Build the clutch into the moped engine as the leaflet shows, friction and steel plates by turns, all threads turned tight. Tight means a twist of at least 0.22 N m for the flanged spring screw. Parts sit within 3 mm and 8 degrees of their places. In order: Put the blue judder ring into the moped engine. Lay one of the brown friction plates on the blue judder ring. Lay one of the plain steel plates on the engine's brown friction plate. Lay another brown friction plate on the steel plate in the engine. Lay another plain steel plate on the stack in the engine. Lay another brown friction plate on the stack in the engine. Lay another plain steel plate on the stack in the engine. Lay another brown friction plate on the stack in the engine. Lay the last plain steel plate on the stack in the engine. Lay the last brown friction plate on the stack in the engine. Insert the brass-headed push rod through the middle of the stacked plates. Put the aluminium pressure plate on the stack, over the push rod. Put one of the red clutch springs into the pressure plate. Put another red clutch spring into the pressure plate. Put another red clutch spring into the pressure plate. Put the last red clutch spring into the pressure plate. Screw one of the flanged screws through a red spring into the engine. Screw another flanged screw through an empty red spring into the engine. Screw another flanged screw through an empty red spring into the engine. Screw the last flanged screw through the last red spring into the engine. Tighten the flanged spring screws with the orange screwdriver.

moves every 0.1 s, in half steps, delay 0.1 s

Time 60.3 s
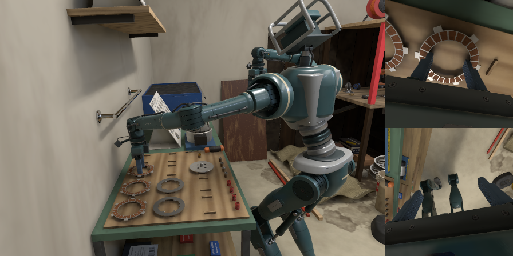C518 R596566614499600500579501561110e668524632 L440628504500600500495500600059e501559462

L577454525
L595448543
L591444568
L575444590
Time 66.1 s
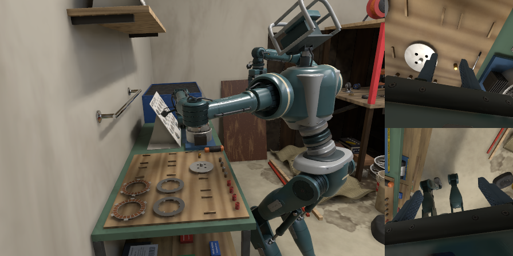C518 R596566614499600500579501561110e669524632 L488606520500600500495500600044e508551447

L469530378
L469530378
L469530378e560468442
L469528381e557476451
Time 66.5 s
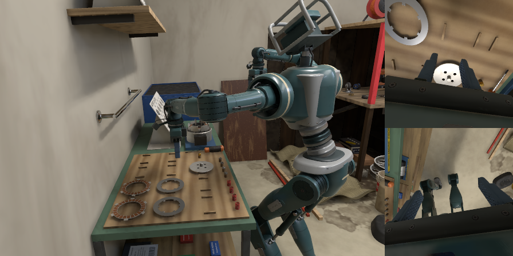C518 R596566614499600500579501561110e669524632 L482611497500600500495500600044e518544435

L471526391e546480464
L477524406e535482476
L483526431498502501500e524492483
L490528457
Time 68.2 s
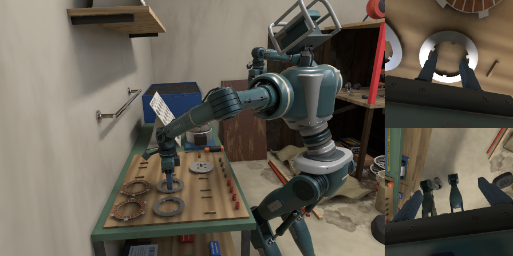C518 R596566614499600500579501561110e668524632 L476631471500600500495500600044e526540428

hold
L500500500500500500515
hold
hold
hold
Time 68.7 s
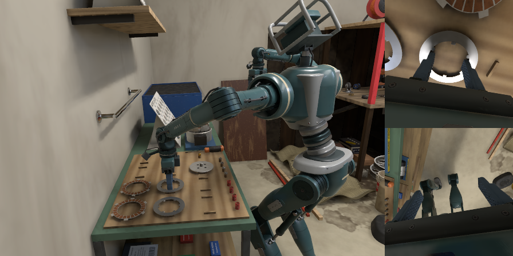C518 R596566614499600500579501561110e668524632 L476631471500600500495500600056e526540428

L500498500
L500484500
L499464503
L504440514
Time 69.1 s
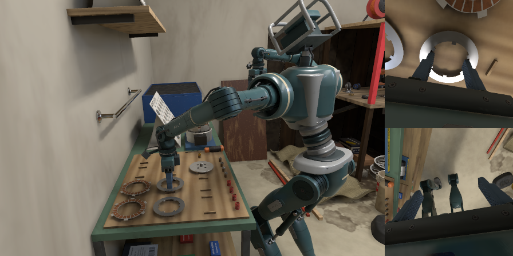C518 R596566614499600500579501561110e668524632 L476629471500600500495500600056e526540428

L507426531
L517428565
L525440597
L529454619
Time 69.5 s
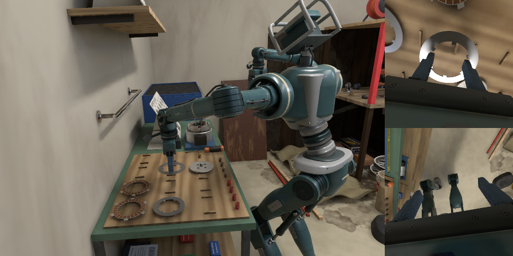C518 R596566614499600500579501561110e668524632 L479614481500600500495500600056e528539427

L530462625
L532466628
L532466628
L532464628
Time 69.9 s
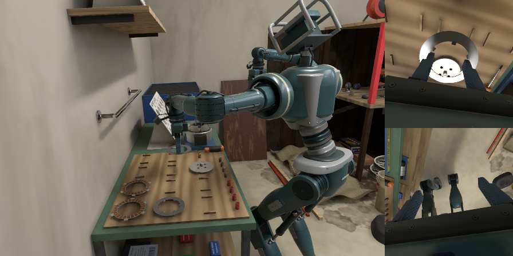C518 R596566614499600500579501561110e668524632 L485606508500600499495501600056e516545437

L532464628
L532466628e442530608
L532468628
L532470628
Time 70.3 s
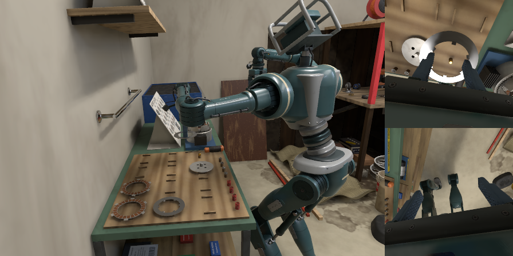C518 R596566614499600500579500561110e668524632 L492598535500600499495501600056e502554458

L532476628
L533484630
L534490632
L534496632e510496630
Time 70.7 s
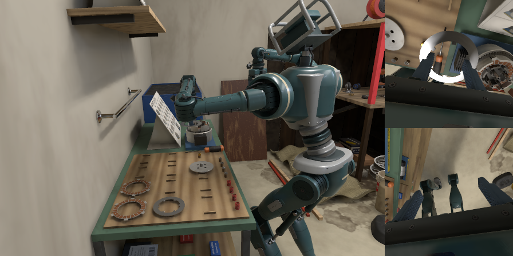C518 R596566614499600500579500561110e668524632 L499593562500600499495501600056e496557487

L533500630e521494626
L531502619e529492616
L527504605
L519508580
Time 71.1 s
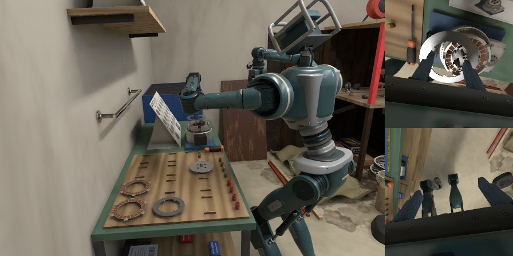C518 R596566614499600500579501561110e668524632 L507593591500600499495501600056e502555519

L512516554
L504512526
hold
hold
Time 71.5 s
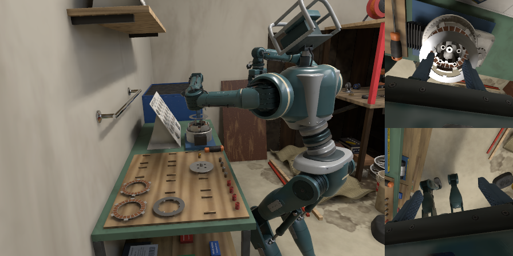C518 R596566614499600500579501561110e668524632 L509595599500600499495501600056e505556526

hold
hold
L498520501
L498540501
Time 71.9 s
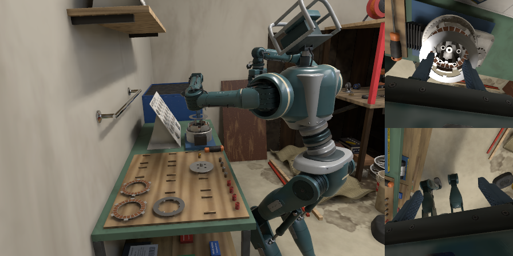C518 R596566614499600500579501561110e668524632 L508595599500600500495500600056e505556525

L500544500
L500534500
L502526499
L500518500
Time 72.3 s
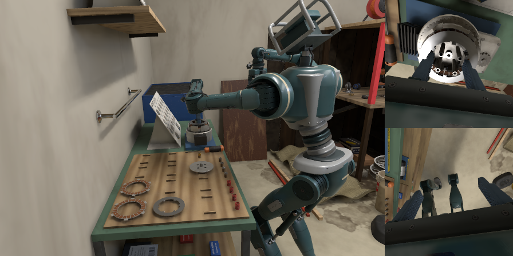C518 R596566614499600500579501561110e668524632 L508604599500600500495500600056e505560525

L500510500
hold
hold
L500500500500500500490
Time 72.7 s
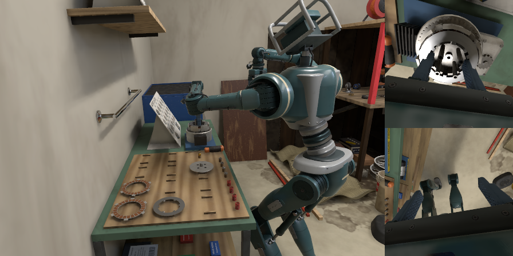C518 R596566614499600500579501561110e669524632 L508606599500600500495500600056e505561525

L500500500500500500490
hold
L500500500500500500504
hold
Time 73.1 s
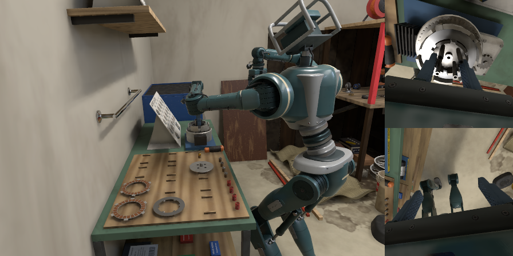C518 R596566614499600500579501561110e668524632 L508606599500600500495500600050e505561525

hold
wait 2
L500470500500500500497
L497444495
L484440467e482472471
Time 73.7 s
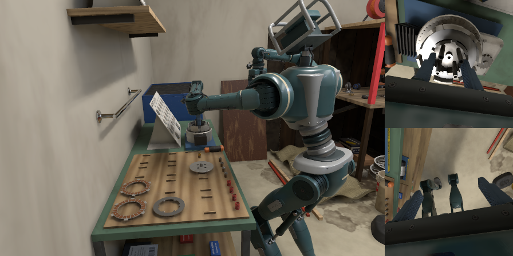C518 R596566614499600500579501561110e668524632 L508604599500600500495500600049e505560525

L471458433e469480439
L457478404e463490405
L452494391e467504393
L451506382e474506382
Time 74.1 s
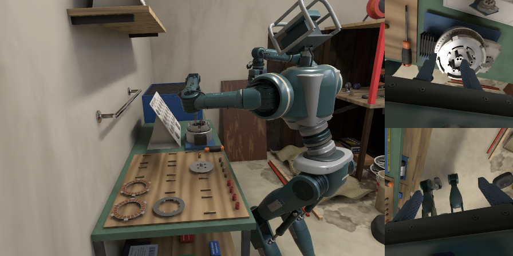C518 R596566614499600500579501561110e669524632 L501594583500600500495500600047e498556507

L453512381
L456516379
L459520380
L461522380
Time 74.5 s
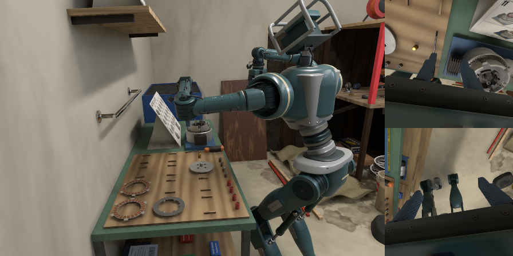C518 R596566614499600500579501561110e669524632 L493596561500600500495500600047e496557488

L462524382
L461526380
L461526380
L464526381
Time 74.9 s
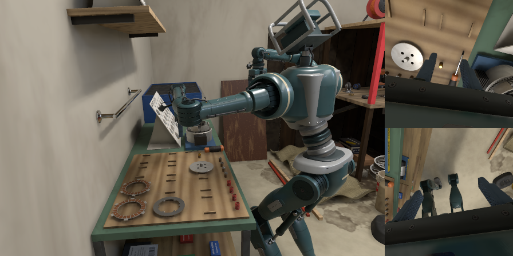C518 R596566614499600500579501561110e669524633 L484602536500600500495500600047e500555463

L464524381
L461524380
L461526380
L461526380e549472439
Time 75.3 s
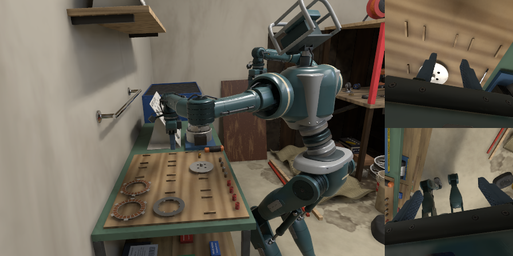C518 R596566614499600500579501561110e669524633 L476607510500600500495500600047e510549443

L461526380
L452528388
L443532396
L432532417
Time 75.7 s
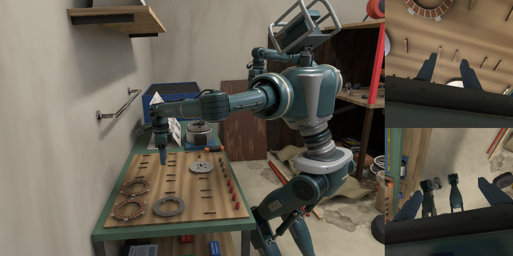C518 R596566614499600500579501561110e669524632 L466614483500600500495500600047e520543433

L432530439
L441526461
L455518476
L475510490
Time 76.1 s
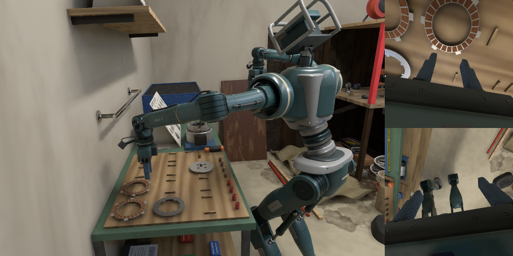C518 R596566614499600500579501561110e669524632 L454619471500600500495500600047e517545435

hold
L498500501
hold
L497502502
